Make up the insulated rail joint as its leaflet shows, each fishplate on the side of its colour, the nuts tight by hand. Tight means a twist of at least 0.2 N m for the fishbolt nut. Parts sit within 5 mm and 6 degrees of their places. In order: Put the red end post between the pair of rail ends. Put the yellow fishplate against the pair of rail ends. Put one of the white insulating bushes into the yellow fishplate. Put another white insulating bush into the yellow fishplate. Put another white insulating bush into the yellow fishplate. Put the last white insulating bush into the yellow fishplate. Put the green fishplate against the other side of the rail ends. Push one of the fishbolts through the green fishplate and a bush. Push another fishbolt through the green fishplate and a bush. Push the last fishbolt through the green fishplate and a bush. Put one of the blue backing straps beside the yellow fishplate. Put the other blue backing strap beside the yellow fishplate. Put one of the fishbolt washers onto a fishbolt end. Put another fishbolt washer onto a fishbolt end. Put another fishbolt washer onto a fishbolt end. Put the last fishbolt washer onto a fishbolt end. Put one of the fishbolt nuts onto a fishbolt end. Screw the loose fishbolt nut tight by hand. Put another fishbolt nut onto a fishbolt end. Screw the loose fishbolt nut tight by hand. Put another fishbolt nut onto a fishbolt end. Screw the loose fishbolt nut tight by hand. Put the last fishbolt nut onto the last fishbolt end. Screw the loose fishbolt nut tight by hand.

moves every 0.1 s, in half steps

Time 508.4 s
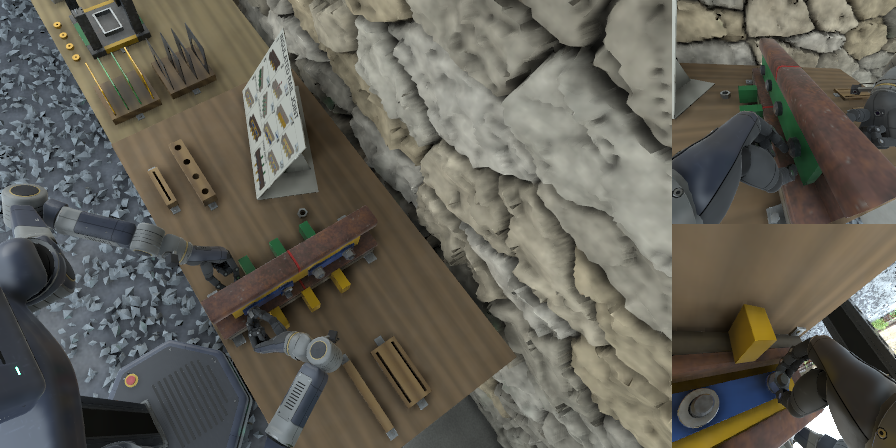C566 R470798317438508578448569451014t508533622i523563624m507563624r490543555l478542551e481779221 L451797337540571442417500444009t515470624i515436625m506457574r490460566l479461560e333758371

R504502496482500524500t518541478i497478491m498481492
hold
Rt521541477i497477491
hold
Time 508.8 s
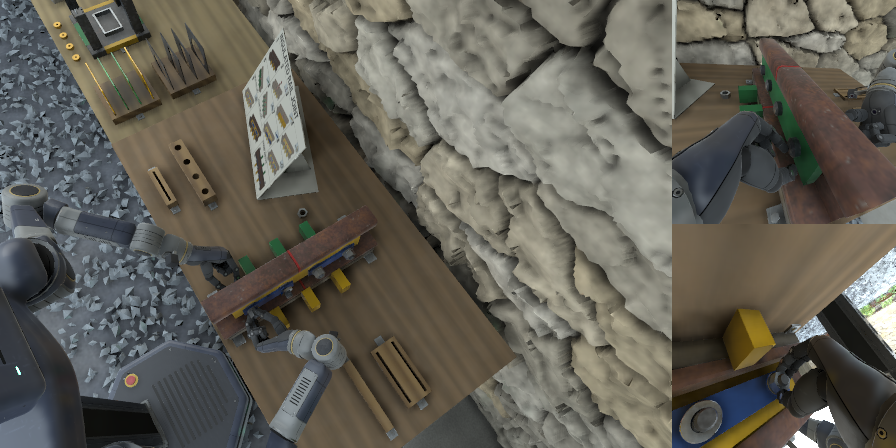C566 R470798317437508578444564448015t507533623i523564625m506563625r490543555l478542551e482778223 L451797337540571442417500444010t515470624i515435625m506457574r490460566l479461560e332758371

Rt513523492i499487496m500490496
Rt500501500i500499500m500499500
Rt500499500i499501500m500501500
Rt500499499i499503499m500502499
Rt501498499i499503499m500503499
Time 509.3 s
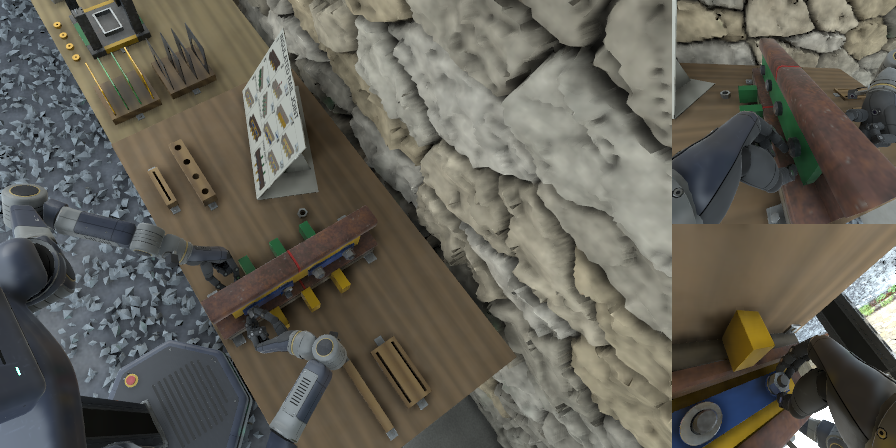C566 R471798317438508578443564448021t505529623i523566625m506565625r490543555l478542551e482778223 L451797337540571442417500444009t515470624i515436625m506457574r490460566l479461560e332758371

Rt504492500i500508500m500508500r500499502l500499501 Li501501500
Rt508490501i500509500m500508500r500498506l501498505
Rt508493502i501505501m500504501r500499504l500499503
Rt505498501i501499500r500498504l500498505
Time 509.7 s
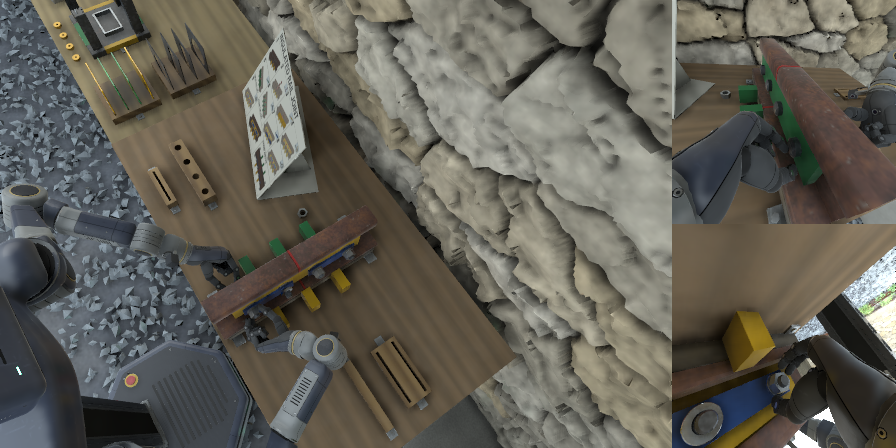C566 R471799317438508578443564448038t512520624i523575625m506573625r490541560l479540554e482778223 L451797337540571442417500444009t515470624i515436625m506457574r490460566l479461560e332758371

Rr500499505l500499504
R501500494
R505500487 Li500500499
R506498483512500483500r500500502l501500501
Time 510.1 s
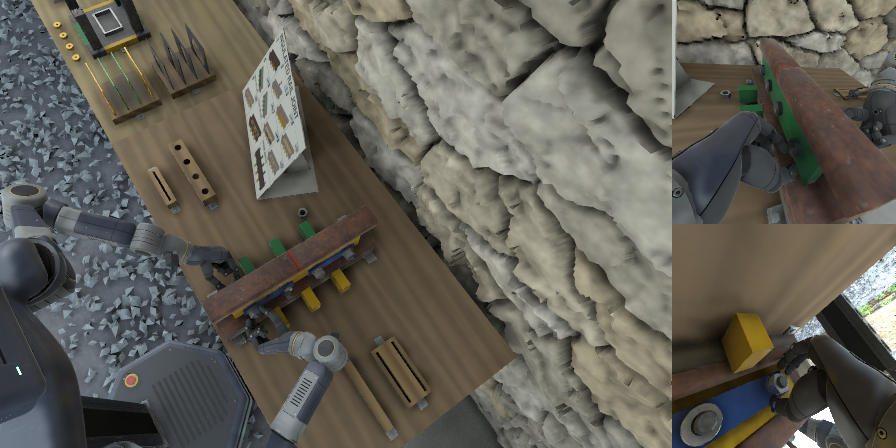C566 R471799316438508578443564448036t514521624i524572625m506572626r490540565l478539558e482778223 L451797337540571442417500444009t515470624i515436625m506457574r490460566l479461560e332758371

R504498483533500452500e481510454
R501498488546500433500t501501500e466520441 L500498496
R497498492549500427500l500500501e448530445 Li500500501
R498498496551500425500e431536451
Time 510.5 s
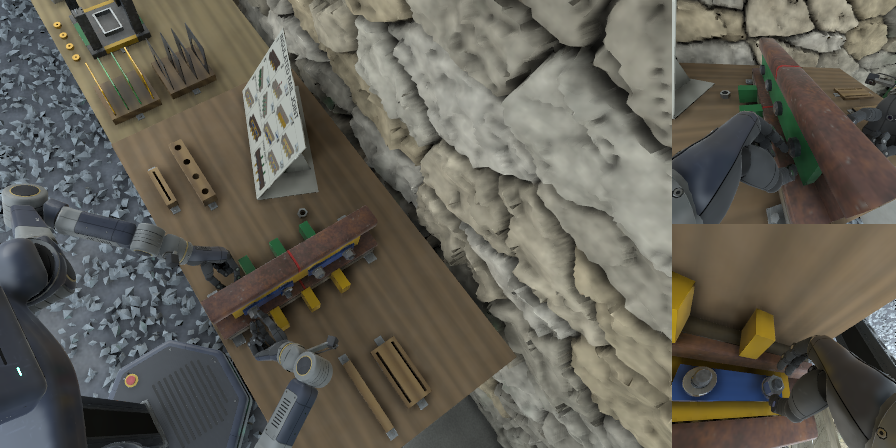C566 R472799314442512581480594472035t515521624i524572625m506572626r490540566l479539559e474783211 L451797337540571442417500444010t515470624i515435625m506457574r490460566l479461560e332758371

R498500498551500425500
R496500496547500429500e396544464
R498498496544500435500e398534468
R500498498542500438500e423510455
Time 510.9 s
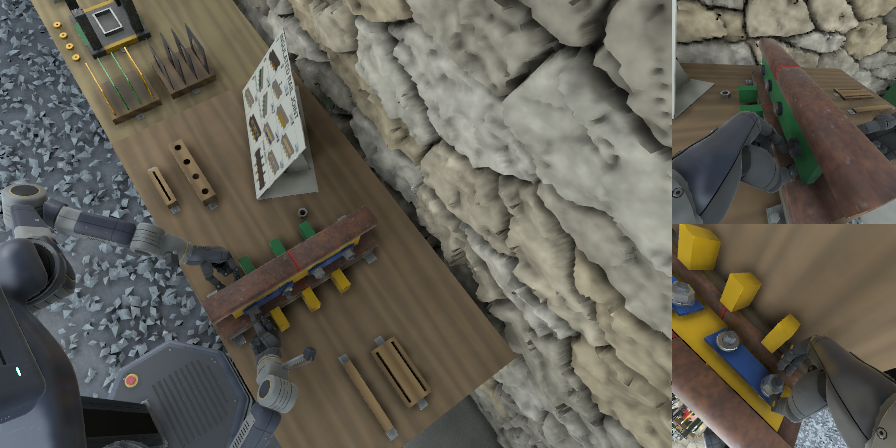C566 R472799314448511584527596504035t515521624i524572625m506572626r490540566l479539560e452791203 L451797337540571442417500444009t515470624i515436625m506457574r490460566l479461560e333758371

R496500502542500438500e442490441
R492502503542500438500
R490502505530502457500
R491500509512502483500e505492485
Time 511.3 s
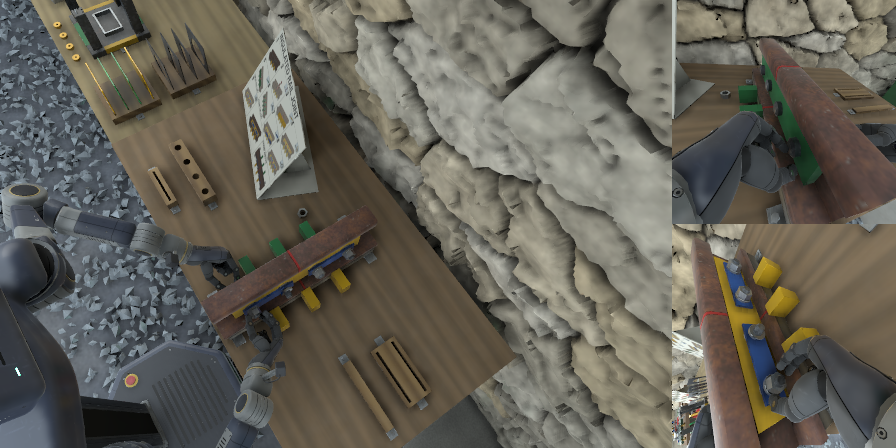C566 R471798315453508588568566531035t515521624i524572625m506572626r490540566l479539560e443789192 L451797337540571442417500444009t515470624i515436625m506457574r490460566l479461560e333758371

R493500507
hold
hold
Rt500501500i500499500m500497499
Rt500504500i500496500m500494499
